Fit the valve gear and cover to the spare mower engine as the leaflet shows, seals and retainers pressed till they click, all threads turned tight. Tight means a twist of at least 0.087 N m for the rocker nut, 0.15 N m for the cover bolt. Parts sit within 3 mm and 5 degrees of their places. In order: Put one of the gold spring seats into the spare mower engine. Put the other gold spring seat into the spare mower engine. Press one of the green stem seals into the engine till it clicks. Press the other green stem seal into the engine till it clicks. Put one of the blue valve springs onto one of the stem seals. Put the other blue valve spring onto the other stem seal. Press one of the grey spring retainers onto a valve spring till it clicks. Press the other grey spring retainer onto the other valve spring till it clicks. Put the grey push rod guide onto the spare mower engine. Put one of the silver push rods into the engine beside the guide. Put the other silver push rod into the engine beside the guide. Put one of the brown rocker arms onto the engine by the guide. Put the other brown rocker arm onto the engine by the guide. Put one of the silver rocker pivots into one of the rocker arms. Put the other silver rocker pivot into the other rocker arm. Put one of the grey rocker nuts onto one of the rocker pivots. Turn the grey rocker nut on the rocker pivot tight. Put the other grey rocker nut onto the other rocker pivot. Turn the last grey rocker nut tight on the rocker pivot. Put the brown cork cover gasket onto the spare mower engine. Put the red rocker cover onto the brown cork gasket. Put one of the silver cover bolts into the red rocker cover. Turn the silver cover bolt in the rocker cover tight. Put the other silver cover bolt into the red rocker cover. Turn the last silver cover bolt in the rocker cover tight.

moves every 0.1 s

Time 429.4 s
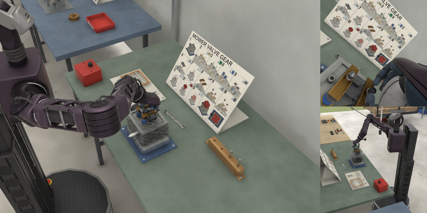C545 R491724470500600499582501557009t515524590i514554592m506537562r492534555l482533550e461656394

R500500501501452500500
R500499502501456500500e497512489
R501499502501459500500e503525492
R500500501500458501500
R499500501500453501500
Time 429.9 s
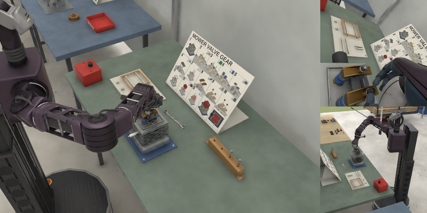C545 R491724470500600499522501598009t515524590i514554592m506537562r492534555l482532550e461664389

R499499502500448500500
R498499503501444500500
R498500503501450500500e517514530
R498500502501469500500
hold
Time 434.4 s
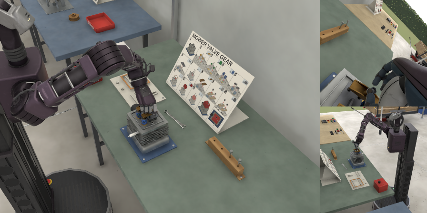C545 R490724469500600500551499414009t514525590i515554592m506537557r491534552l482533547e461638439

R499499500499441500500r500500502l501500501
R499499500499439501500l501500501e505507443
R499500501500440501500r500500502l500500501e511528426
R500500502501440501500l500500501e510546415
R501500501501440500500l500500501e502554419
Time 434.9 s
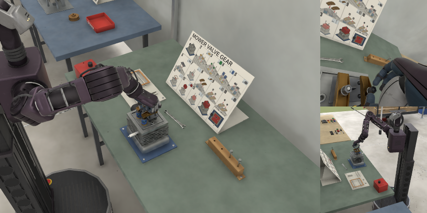C545 R490724469499600499600501505009t514525590i515554592m506537562r491534554l482533548e463644411

R501499501500441500500l500500501e495549432
R500500501500445500500r500499501l500500501
R500500501500448501500
R500500501500452501500
R501499502501456500500e498516488
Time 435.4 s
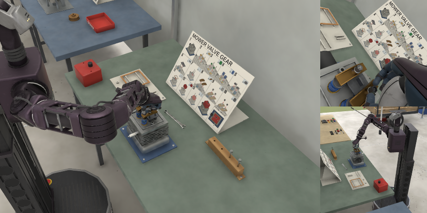C545 R491724469500600497557502582009t514525590i515554592m506537562r491533556l482533550e460657391

R501499502501458500500
R500500501500455501500
R499500502500452501500
R498500503500447501500
R498500503500443501500
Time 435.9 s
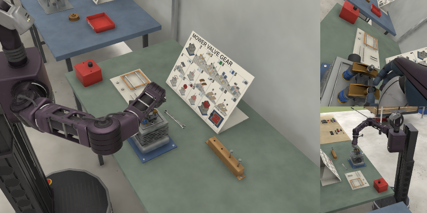C545 R491724470500600498484502599009t514525590i515554592m506537562r491533556l482533550e464669392

R498499502501453501500
R498499502501475501500
hold
hold
R499500500
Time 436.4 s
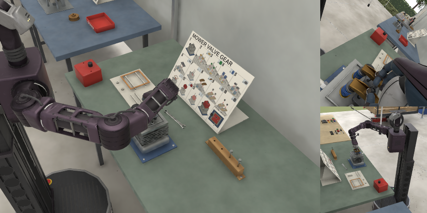C545 R491724470500600500445500583009t514525590i515554592m506537562r491533556l482533550e468674400

hold
R499500500500499499500
R499500500t500504500i500495500
R499500500500499499500
Rt500504500i500495500
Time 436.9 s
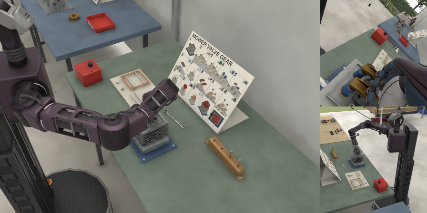C545 R491724470501600500444501583005t514527590i515551592m506537562r491533556l482533550e468674399

Ri501495500
Ri501495500
Rt500497499i500499499
Rt501501498i501497497r500500499
Rt501505497i501494496m500500497r500500497l501500498
R499499500500505500500t501507497i502493496
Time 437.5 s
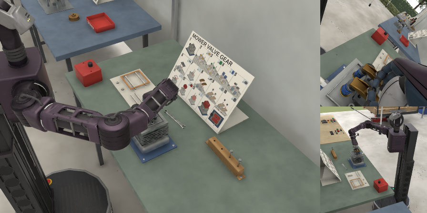C545 R491724470501600500444501583002t515529589i516548591m506537560r491533554l482533549e468674400

R500499500500525500500t500507498i501491496e491491483
R500499499500545499500m500500497r500500498l501500498
R500499499501554499500r500500498
R500500499501553499500t501507497i502491495m500500497r500500498l500500498e483473480
R500500499501549500500m500500497r500500498l500500498
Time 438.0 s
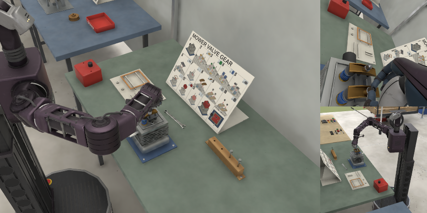C545 R491724470501600498514501599000t515529590i516548592m506537556r492533551l482533546e462667390

R499499499501544500500e489462501
R498499499501540500500t500506497m500500498r500500498l500501498
R498500499501541500500
R498500500501545500500
R498499500501549499500m500501499r500501499l500501499
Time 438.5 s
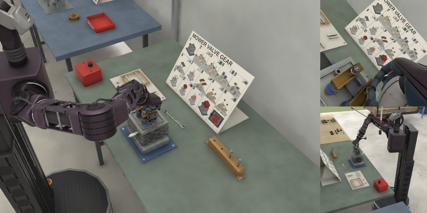C545 R491724469500600499576501565000t515529590i516548592m506537554r492533549l482534544e460655392

R498499500501554499500e513495528
R498499500501558499500
R498499500500560499500e512477556
R497499500500561499500r500501499e504463571
R497499500499562499500e493455580
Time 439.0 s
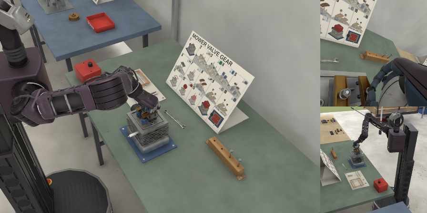C545 R491725469500600500596500474002t515529590i516547592m506538553r492535548l482535543e465648413

R498499500499562499500e486461580
R498498501500562499500e488480565
R498498501500557499500t501505498i501494497r500501500e493495548
R498499501500537500500t500502499i500498499r500501500
R499499501500515500500t500499500i500502500r500499500
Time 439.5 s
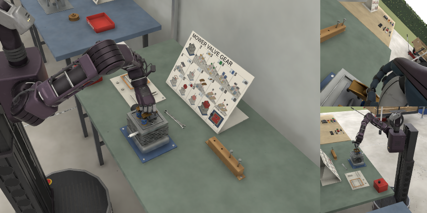C545 R490724469501600499545499411002t514528590i516547592m506538553r492536547l482535543e461639440

Rt500497500i499504500r500499500
Rt501495500i500505500
hold
Rt500499500i499504500m500499502r500500501l500500501
Rt500501500m500499505r500499503l500499503
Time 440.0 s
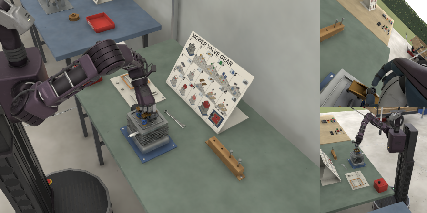C545 R490724469501600500545499410009t515524590i516553592m506537554r492534548l482535544e461639441

R499500500500495500500l500499502
R500500500500475500500m500500505r500500505l501499504e496491490
R500499500499454500500m499500505r500500504l500500503
R499499500499443500500
R499499500499440501500r500500502l500500501e506508443
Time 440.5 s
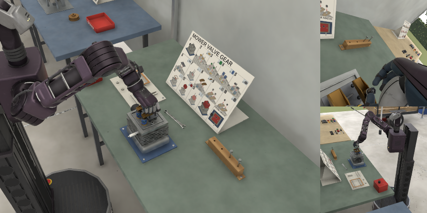C545 R491724469501600499588499452009t515525590i515554592m505537562r492534554l482534548e459635434

R499500501500440501500m500500501r500500502l501499502e512529424
R500500501500440501500e511546415
R501500501501441500500l500500501e503553419
R501500501500441500500e495550430
R500500501500444500500e490538447
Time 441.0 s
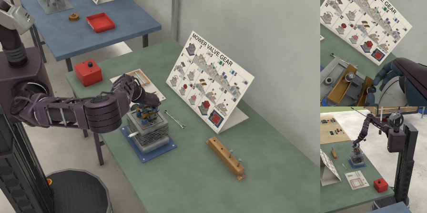C545 R491724469500600499587501548009t515525590i515554592m505537562r492534555l482533550e462654398

R500500501500447500500
R500500502501451500500
R501499502501455500500e497513488
R501499502500458501500e503524493
R500500501500456501500
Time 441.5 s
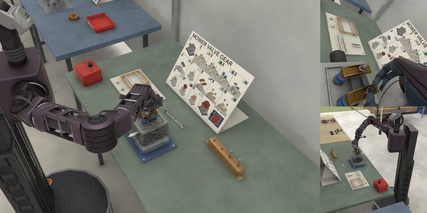C545 R491724470501600498528501596009t515525590i515554592m505537562r492534555l482533550e460663388

R499500502500452501500
R498499502500448500500
R498499503500444500500
R498500502500451500500e516512529
R498500502500471501500
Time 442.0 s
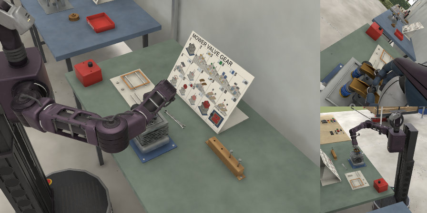C545 R491724470501600500448501585009t515525590i515554592m505537562r492534555l482533550e467674397

hold
hold
R499499500500500499500
hold
hold
R499500501500499500500
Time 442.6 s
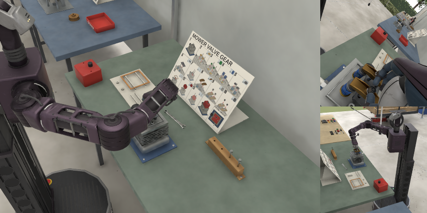C545 R491724470501600500444501583009t515525590i515554592m505537562r492534555l482533550e468674399

R499500501500497500500t500504501i500495500
hold
Rt500504500i500494499
Ri501494500
Rt500497500i501495500
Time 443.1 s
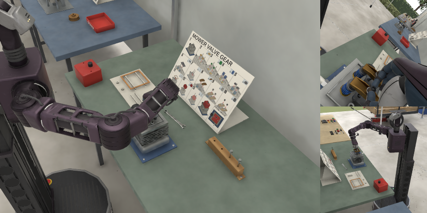C545 R491724470501600500442500582002t515528591i515549592m505537562r492534555l482533550e468674400

Rt500498499i500499499
Rt500502498i500497497m500500499r500500499l500500499
Rt501507496i501494495m500500497r500500497l500500498
R499499501500502500500t501507497i502493496l501500498
R500499500500521500500t501507498i502491496m500500497l501501498
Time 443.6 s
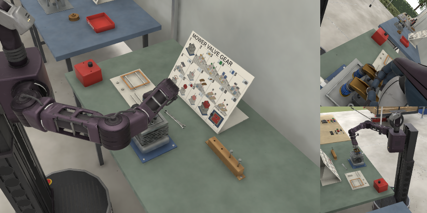C545 R491724471501600500445500583001t515528589i516547591m505537559r492534553l482533548e468674400

R500499500500542500500m500500497r500500498l501501498e486489473
R500499499501553499500r500500498
R499500499501554499500t501507497m500500497r500500498l500500498e482474476
R499500499501550500500r500500498l500500498
R498500499501546500500
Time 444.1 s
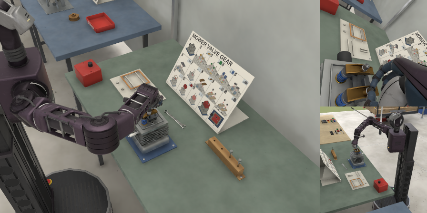C545 R492724470501600499525501597001t515528590i518547592m505537555r492534550l482534545e461665389

R498500499501543500500m500500498r499500498l500500498e494486497
R497500500500545500500e500503498
R498500500501551500500
R498499500501556499500m500501499r500501499l500501499
R498499500501559499500e515490532
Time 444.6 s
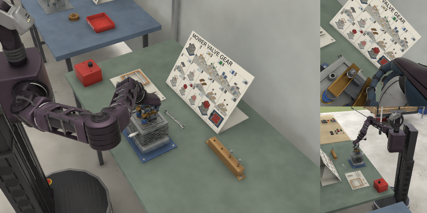C545 R491724469500600500588500547001t515529590i518547592m505537553r492534548l482535543e462663391

R498499501501560500500e515472550
R497499502500561500500e510456564
R497499502499561499500e502450575
R498499501499561499500t502507497i500491494r500501499e493453578
R498499501499562499500e486460578
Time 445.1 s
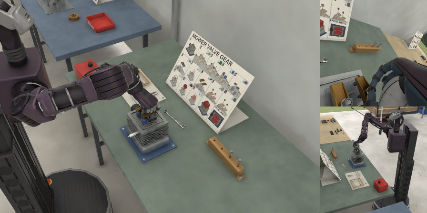C545 R490725469500600501586500450001t514529590i518547592m505538553r492535547l482535543e465645421

R498498501499562499500e486475568
R499498502499552500500t501504499i499494497e490489550
R499498502500530500500t500501500i499500500
Rt500498500i500502500r500499500
Rt500496500i500504500
